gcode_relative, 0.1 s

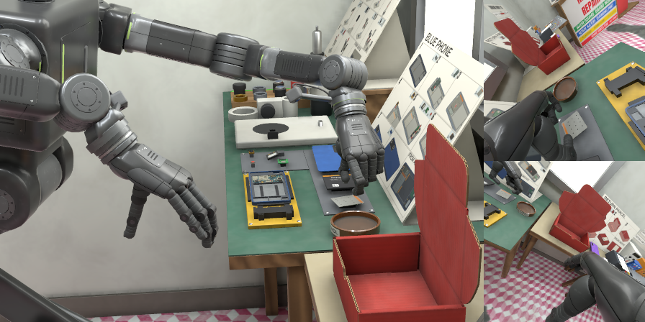R 375 -391 868, 0 0 -100, 100 0 0, 96, tips 15 -12 123, 21 106 124, 4 106 125, -13 107 122, -28 104 102. L 625 -27 784, -1 2 -100, -32 95 2, 29, tips 16 -16 107, 16 -77 108, 6 -44 74, -10 -40 66, -22 -40 59. Base. Camera 649 -1332 1329, -16 92 -35, 99 15 -5

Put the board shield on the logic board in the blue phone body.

T2 G91 G1 X0.0 Y0.0 Z0.0 A0.0 B0.0 C0.0 S29.7
